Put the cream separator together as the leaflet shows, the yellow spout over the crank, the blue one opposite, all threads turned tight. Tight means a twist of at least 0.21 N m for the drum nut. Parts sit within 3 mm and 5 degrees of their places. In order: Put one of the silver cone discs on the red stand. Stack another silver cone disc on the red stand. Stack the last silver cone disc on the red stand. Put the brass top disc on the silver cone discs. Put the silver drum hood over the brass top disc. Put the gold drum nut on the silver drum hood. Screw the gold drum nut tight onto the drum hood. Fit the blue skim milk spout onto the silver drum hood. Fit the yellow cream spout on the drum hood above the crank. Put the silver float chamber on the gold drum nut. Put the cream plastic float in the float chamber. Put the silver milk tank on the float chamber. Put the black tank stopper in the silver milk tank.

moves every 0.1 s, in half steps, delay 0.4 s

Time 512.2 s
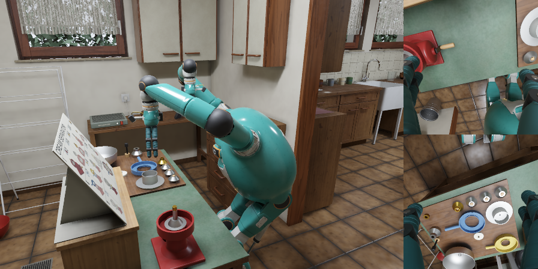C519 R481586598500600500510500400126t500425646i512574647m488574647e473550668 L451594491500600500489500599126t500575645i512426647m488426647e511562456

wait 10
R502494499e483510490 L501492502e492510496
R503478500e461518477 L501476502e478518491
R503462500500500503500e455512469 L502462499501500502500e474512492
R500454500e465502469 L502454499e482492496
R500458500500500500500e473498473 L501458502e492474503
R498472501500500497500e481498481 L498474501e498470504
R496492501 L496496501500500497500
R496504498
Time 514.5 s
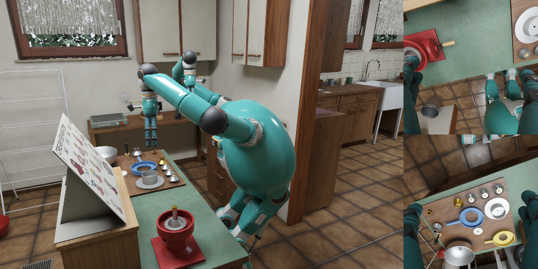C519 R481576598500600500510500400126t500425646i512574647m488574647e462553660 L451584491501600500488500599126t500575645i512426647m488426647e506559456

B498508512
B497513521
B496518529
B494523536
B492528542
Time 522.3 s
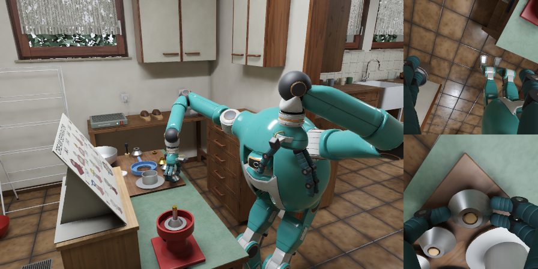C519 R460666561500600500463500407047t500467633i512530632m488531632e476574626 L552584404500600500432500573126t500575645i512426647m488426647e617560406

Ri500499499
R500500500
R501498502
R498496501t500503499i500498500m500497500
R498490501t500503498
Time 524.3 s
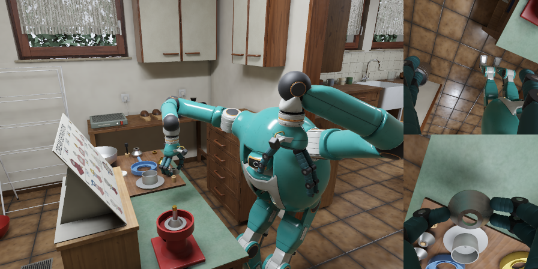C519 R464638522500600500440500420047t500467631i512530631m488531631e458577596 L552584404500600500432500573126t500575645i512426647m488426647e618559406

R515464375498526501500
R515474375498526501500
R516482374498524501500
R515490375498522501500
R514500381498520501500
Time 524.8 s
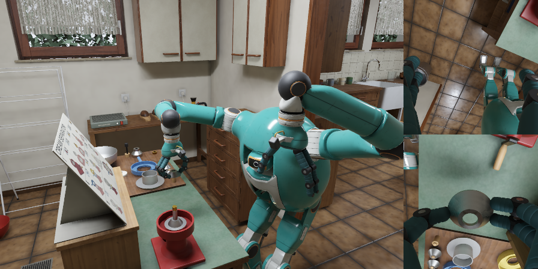C519 R468625489501600501421501438047t500467631i512530631m488531631e456574562 L552584404500600500432500573126t500575645i512426647m488426647e618559406

R513510396498516501500
R510518416498512501500
R503518440
R502514462
R499508481
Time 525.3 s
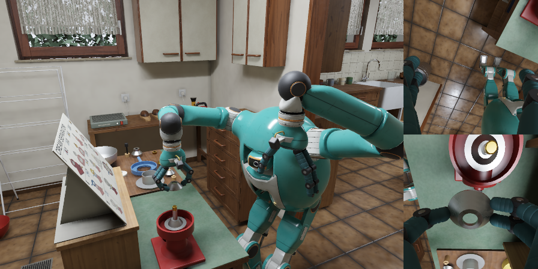C519 R472621456501600501410501457047t500467631i512530631m488531631e469573529 L552584404500600500432500573126t500575645i512426647m488426647e618559406

hold
R500500500
hold
R500502500
R496512495
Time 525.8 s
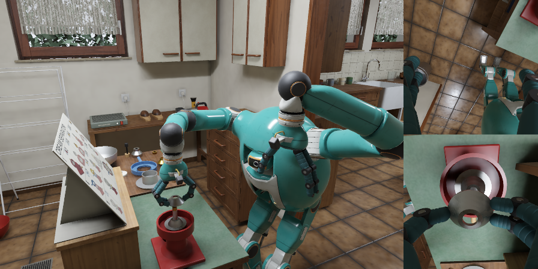C519 R474624441500600501407501462047t500467631i512530631m488531631e480576514 L552584404500600500432500573126t500575645i512426647m488426647e618559406

R497526492
R498540494
R498548497e494518502
R499554498
R500552500
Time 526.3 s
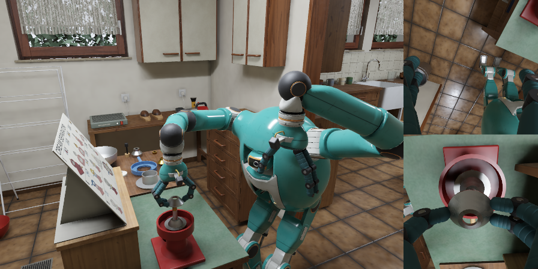C519 R473625441500600500407500462047t500467631i512530631m488531631e480576514 L552584404500600500432500573126t500575645i512426647m488426647e618559406

R500540500
R500530500
R500516500 L500500500
hold
hold
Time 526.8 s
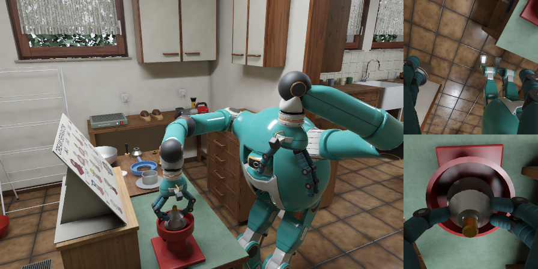C519 R473638440500600500408500462047t500467631i512530631m488531631e479582514 L552584404500600500432500573126t500575645i512426647m488426647e618560406

Rt500502500i500498499
R500498500t500501500i500499500m500499500
R500496500t500499501i500501500m500501500
R500492500t500498503i500503501m500503501
R500492500t500496505i500504503m500504503
R500490500t500497505i500505505m500505505
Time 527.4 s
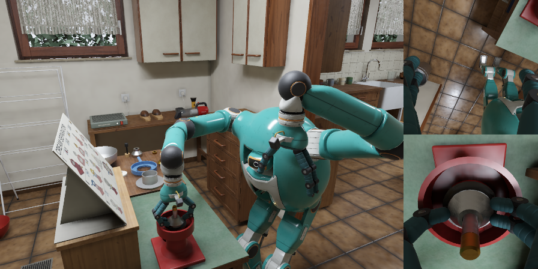C519 R473642440500600500408500462047t500467631i512530631m488531631e479585514 L552584404500600500432500573126t500575645i512426647m488426647e617560406

R500482500t500499502
R498474501i500503504m500503504
R494468512500492500500m500501502
R487468529500482500500t500500499
R476476555500470500500
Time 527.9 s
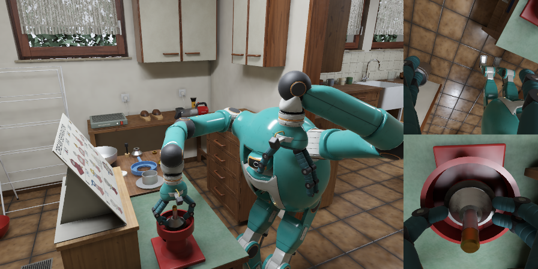C519 R473641440500600500408500462055t500463636i512534633m488535634e479584514 L552584404500600500432500573126t500575645i512426647m488426647e617560406

R465486578500460500500t500499500e438488578
R453496599500448500500e432490600
R451502613500438500500e435498610
R456506619500430500500e443502619
R463512622502424499500
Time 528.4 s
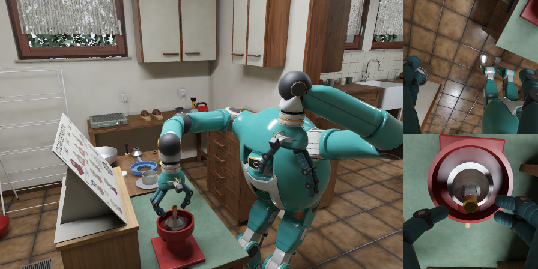C519 R470633446500600500413500450057t500463636i512537637m488537637e473580520 L552584404500600501432500573126t500575645i512426647m488426647e617560406

R472516620502422499500
R478520618500422500500
R484520616500420500500
R487520614501420502500e498498608
R489520613501420502500
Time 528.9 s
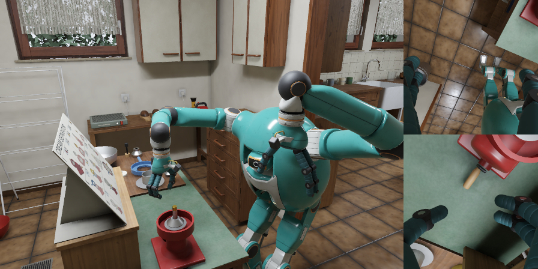C519 R459634476500600499456499410058t500462636i512537637m488537637e457579551 L552584404500600501432500573126t500575645i512426647m488426647e618560406

R491520613503420500500
R492522615502420499500
R494524616500420500500
R495524618500420500500
R497524621501420502500
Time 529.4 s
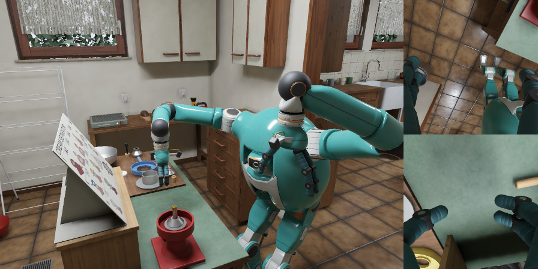C519 R454639508499600499528499404058t500462636i512537637m488537637e454581583 L552584404500600501432500573126t500575645i512426647m488426647e617560406

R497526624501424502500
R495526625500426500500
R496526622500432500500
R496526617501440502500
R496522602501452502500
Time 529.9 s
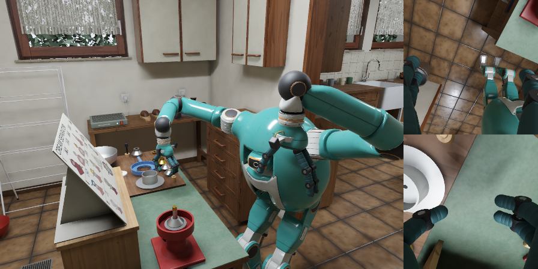C519 R453645540500600500586500449058t500462636i512537637m488537637e465577613 L552584404500600501432500573126t500575645i512426647m488426647e617560406

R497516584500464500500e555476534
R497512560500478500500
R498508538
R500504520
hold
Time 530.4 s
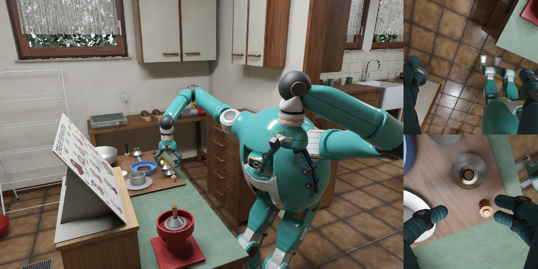C519 R453652572500600500600500504058t500462636i512537637m488537637e486566632 L552584404500600501432500573126t500575645i512426647m488426647e617560406

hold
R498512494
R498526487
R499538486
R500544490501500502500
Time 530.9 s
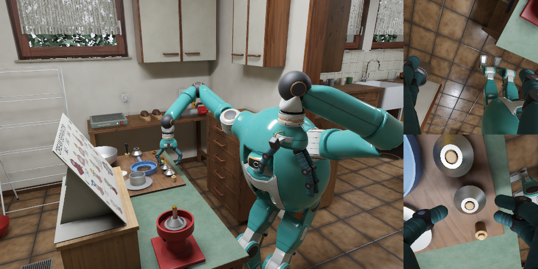C519 R453654581500600500599500514058t500462636i512537637m488537637e492563636 L552584404500600500432500573126t500575645i512426647m488426647e618560406

R499540496
R502530499
R500516500
hold
hold
